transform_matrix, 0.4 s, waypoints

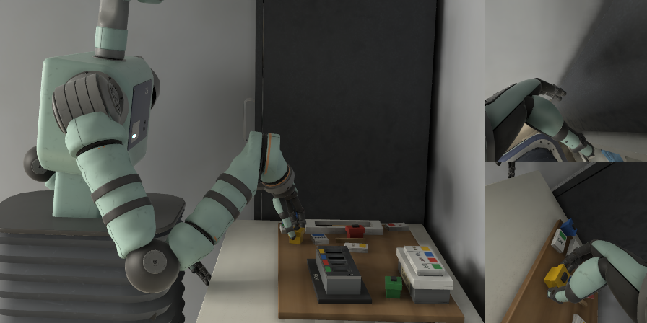R 432 -102 895, 30 -7 -95, 23 97 1, 38, tips 13 12 105, 17 63 106, 4 62 105. L 200 216 673, 63 -58 -51, -28 -79 54, 81, tips 13 10 103, 18 -89 104, 3 -89 105. Base. Camera 417 -1433 1301, -7 98 -20, 100 7 0
right matrix: -0.926 0.226 0.304 0.432 0.216 0.974 -0.065 -0.102 -0.311 0.005 -0.951 0.895; gripper: 0.038; thumb: 0.013 0.012 0.105; index: 0.017 0.063 0.106; middle: 0.004 0.062 0.105
left matrix: 0.721 -0.284 0.632 0.200 0.197 -0.791 -0.580 0.216 0.664 0.543 -0.515 0.673; gripper: 0.081; thumb: 0.013 0.010 0.103; index: 0.018 -0.089 0.104; middle: 0.003 -0.089 0.105
base: 0.000 0.000 0.000

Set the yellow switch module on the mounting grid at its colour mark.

right matrix: -0.928 0.229 0.293 0.432 0.223 0.973 -0.054 -0.102 -0.297 0.015 -0.955 0.895; gripper: 0.017; thumb: 0.012 0.018 0.105; index: 0.017 0.056 0.106; middle: 0.003 0.057 0.105
left matrix: 0.715 -0.288 0.637 0.199 0.199 -0.789 -0.581 0.216 0.670 0.543 -0.507 0.673
base: 0.001 0.001 -0.001
